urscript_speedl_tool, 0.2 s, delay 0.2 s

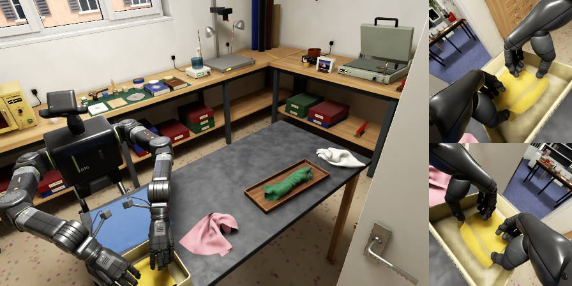R -327 764 452, 14 98 15, 86 -4 -52, 37, tips 14 20 124, 23 73 127, 3 71 126, -12 70 122, -28 74 110. L -255 765 504, -19 98 -8, -23 4 97, 39, tips 13 -19 123, 24 -73 127, 3 -74 126, -13 -70 122, -28 -72 110. Base. Camera 823, -4 54 84, 100 8 0

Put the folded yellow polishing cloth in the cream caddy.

speedl(in_tool([0.009, -0.035, 0.024, -0.01, -0.01, 0.04]), a=5) # right
rq_move(142) # right
set_thumb([0.004, 0.005, 0.000]) # right
set_index([-0.008, -0.001, -0.005]) # right
set_middle([0.000, 0.000, 0.000]) # right
set_ring([0.000, 0.000, 0.000]) # right
set_little([0.000, 0.000, 0.000]) # right
speedl(in_tool([0.005, 0.031, 0.022, 0.01, 0.00, -0.03]), a=5) # left
rq_move(140) # left
set_thumb([0.005, -0.005, 0.005]) # left
set_index([0.000, 0.000, 0.000]) # left
set_middle([0.000, 0.000, 0.000]) # left
set_ring([0.000, 0.000, 0.000]) # left
set_little([0.000, 0.000, 0.000]) # left
set_base([0.000, 0.000, 0.00])
